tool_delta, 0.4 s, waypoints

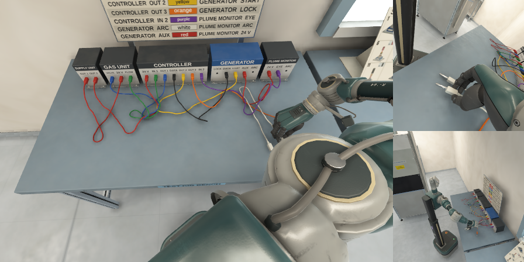R 314 602 314, -2 99 -12, -97 -5 -25, 7, tips 15 35 124, 24 58 126, 6 56 125, -10 40 63, -21 39 57. Base. Head -37 60. Camera 1440, 0 87 49, 100 0 0

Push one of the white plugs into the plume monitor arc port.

R493491437503502473493t502516494i498491497m500493496r500500496l500500496 B500500500 E500500
